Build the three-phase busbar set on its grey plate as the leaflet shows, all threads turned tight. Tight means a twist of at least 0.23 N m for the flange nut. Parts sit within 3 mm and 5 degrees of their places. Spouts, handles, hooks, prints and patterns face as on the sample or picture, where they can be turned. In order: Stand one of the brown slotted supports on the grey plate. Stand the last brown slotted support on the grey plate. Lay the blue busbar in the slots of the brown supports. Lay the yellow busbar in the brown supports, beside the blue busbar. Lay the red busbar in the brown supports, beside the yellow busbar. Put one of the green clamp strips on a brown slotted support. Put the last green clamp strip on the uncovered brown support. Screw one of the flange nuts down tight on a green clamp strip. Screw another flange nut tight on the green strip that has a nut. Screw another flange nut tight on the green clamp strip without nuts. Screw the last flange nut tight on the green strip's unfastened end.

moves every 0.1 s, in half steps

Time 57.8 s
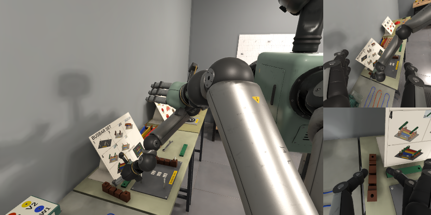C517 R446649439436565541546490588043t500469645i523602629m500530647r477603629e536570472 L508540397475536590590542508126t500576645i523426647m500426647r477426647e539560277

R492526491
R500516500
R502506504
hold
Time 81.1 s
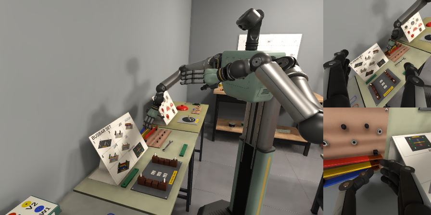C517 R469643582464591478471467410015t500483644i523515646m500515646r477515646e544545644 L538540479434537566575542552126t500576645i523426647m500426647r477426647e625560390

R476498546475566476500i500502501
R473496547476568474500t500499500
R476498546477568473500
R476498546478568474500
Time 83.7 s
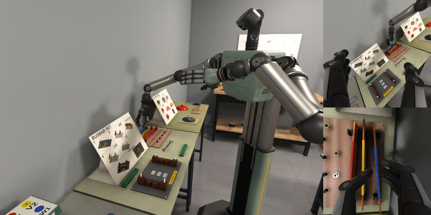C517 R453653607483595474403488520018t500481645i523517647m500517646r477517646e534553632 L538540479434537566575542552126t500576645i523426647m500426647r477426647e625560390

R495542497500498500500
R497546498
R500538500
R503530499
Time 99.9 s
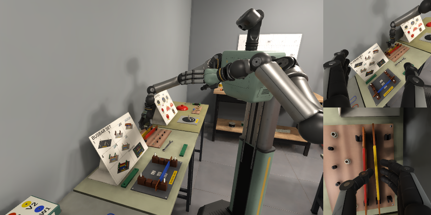C517 R462655600481596480406488531015t500483645i523515647m500515647r477515647e542560635 L538540479434537566575542552126t500576645i523426647m500426647r477426647e625560390

R503538499
R503530499
R503518499
R504510498
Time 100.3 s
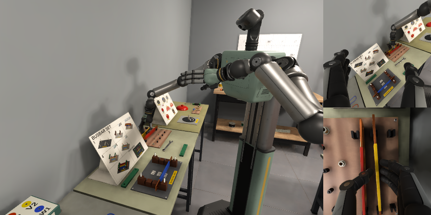C517 R461663600481596480406488531014t500483645i523515647m500515647r477515647e541564632 L538540479434537566575542552126t500576645i523426647m500426647r477426647e625560390

R503504499
hold
Rt500499501
Rt500500501i500498500m500498500r500498500
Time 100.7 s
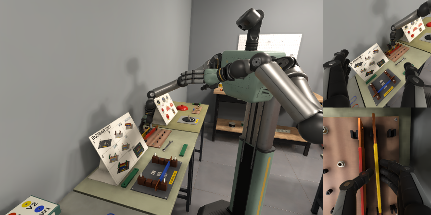C517 R461663599481596480406488531014t500483644i523515647m500515647r477515647e541564632 L538540479434537566575542552126t500576645i523426647m500426647r477426647e625560390

Rt500504501i500495500m500494500r500494500
hold
Rt500505500i500495500m500494500r500494500
Rt500505500i500495500m500494500r500494500
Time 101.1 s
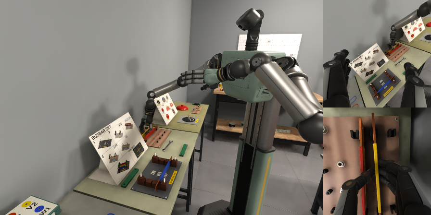C517 R461664600481596480406488531006t500487645i523511647m500510647r477510647e541564632 L538540479434537566575542552126t500576645i523426647m500426647r477426647e625560390

Rt500501500i500495500m500499500r500494500
Rt500505498i500498499m500497498r500497498
Rt500513493i500495497m500493496r500494496
Rt500521489i500492496m500489495r500491495
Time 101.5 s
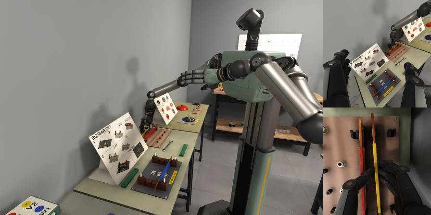C517 R461664600481596480406488531004t500487645i523510647m500509647r477509647e541564632 L538540479434537566575542552126t500576645i523426647m500426647r477426647e625560390

Rt500521489i500490495m500489495r500489495
hold
Ri500489495m500488495
hold
hold
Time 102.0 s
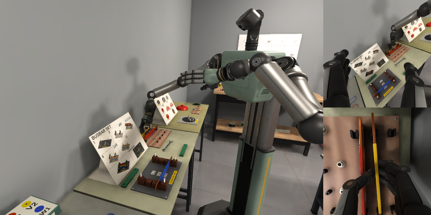C517 R461664600481596480406488531002t500489644i523509646m500509647r477508647e541564632 L538540479434537566575542552126t500576645i523426647m500426647r477426647e625560390

hold
R504480498
R504460498
R503436499
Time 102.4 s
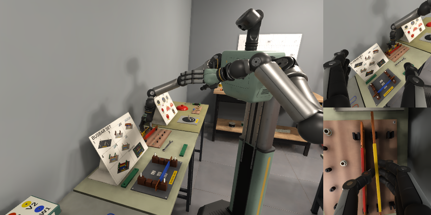C517 R461659599481596480406488531002t500489644i523509646m500509647r477508647e541563634 L537540479434537566575542552126t500576645i523426647m500426647r477426647e625560390

R505422499
R518412497
R531418495
R550440494
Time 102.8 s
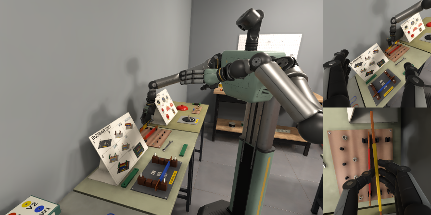C517 R466643599481596480406487531002t500489644i523509646m500509647r477509647e545555641 L538540479434537566575542552126t500576645i523426647m500426647r477426647e625560390

R562460489e526462536
R567480476e521468528
R561492459e513484514
R552498433e499508497
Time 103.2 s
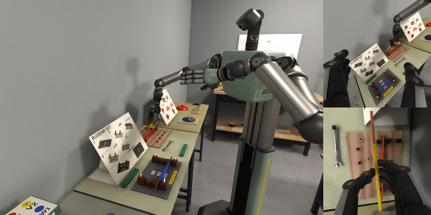C517 R479640592481596481406487531002t500489644i523509646m500509647r477509647e550548648 L538540479434537566575542551126t500576645i523426647m500426647r477426647e625560390

R542496411e486528480
R534496397501500498500e476546465
R525496392e469550454
R520496389e464556442
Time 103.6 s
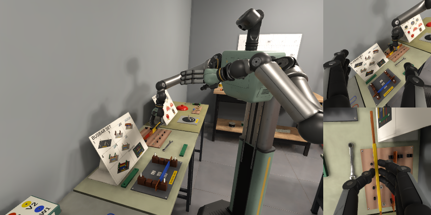C517 R485640571481596481406488531002t500489644i523509646m500509647r477509647e546555642 L537540479434537566575542552126t500576645i523426647m500426647r477426647e624560390

R517496390e460556433
R513496390
R510496390
R510496390e454532416
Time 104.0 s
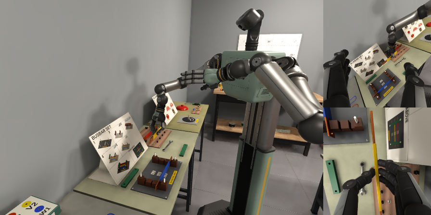C517 R487640547481596481406488531002t500489644i523509646m500509647r477509647e538567627 L538540479434537565575542552126t500576645i523426647m500426647r477426647e624560390

R512496391i500491496r500488494e452516415
R509496392e451506412
R510496395e455504410
R511496393e463508405
